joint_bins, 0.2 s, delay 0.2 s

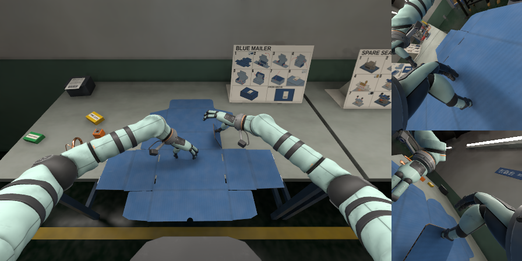R joints 42 36 -40 79 115 -32 -52, 573 -65 954, 32 52 -80, 40 69 61, 61, tips 13 2 104, 18 75 105, 3 76 105. L joints 53 33 -57 79 106 -68 -32, 469 45 866, 0 -1 -100, 2 100 -1, 60, tips 13 -3 104, 17 -76 105, 3 -75 105. Torso joints 316. Base. Head 0 45. Camera 105 0 1444, 66 0 -75, 0 -100 0

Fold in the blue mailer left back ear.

135 147 111 155 123 121 151 193 128 128 128 128 128 128 128 128 128 129 137 130 137 131 126 134 192 128 128 128 128 128 128 128 128 128 127 128 128 128 128 128
